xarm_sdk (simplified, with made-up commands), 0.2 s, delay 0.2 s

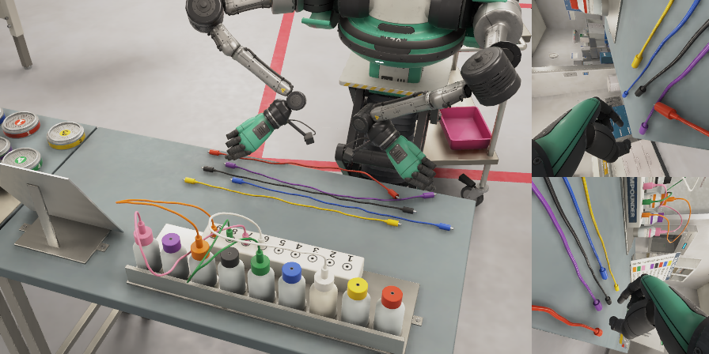R 312 -365 57, -12 -76 -64, 99 -14 -1, 15, tips 16 26 125, 15 68 125, 7 44 74, -10 40 66, -21 39 59. L 285 146 56, -34 69 -64, -90 -44 0, 15, tips 15 -26 124, 15 -68 125, 6 -44 74, -10 -40 66, -22 -39 60. Base. Camera 1526 182 1072, -72 -27 -64, -33 94 -3
right.set_servo_cartesian([312.4, -365.2, 57.0, -179.2, 50.0, 82.3])
right.set_gripper_position(132)
right.move_thumb(15.5, 25.9, 124.6)
right.move_index(14.9, 67.9, 125.2)
right.move_middle(6.6, 43.6, 74.2)
right.move_ring(-10.0, 40.2, 65.7)
right.move_little(-21.2, 39.2, 59.3)
left.set_servo_cartesian([285.1, 145.7, 56.4, 179.9, 49.9, -63.6])
left.set_gripper_position(129)
left.move_thumb(14.8, -26.0, 124.3)
left.move_index(15.1, -67.5, 125.4)
left.move_middle(6.2, -43.6, 73.8)
left.move_ring(-10.1, -39.9, 66.0)
left.move_little(-21.7, -38.7, 59.7)
base.move(0.0, 0.0, 0.0)

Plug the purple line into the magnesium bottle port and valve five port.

right.set_servo_cartesian([312.8, -367.1, 48.3, -179.9, 49.9, 82.3])
right.move_thumb(15.8, 25.3, 124.6)
right.move_index(14.8, 67.6, 125.2)
right.move_middle(6.6, 43.7, 74.5)
right.move_ring(-10.0, 40.1, 65.8)
right.move_little(-20.7, 38.8, 58.6)
left.set_servo_cartesian([285.0, 145.1, 47.5, 180.0, 49.9, -63.7])
left.move_thumb(14.8, -26.2, 123.9)
left.move_index(14.6, -68.1, 125.3)
left.move_middle(5.7, -43.8, 73.7)
left.move_ring(-10.2, -39.9, 66.0)
left.move_little(-21.2, -39.2, 59.4)
base.move(0.0, -0.2, 0.0)
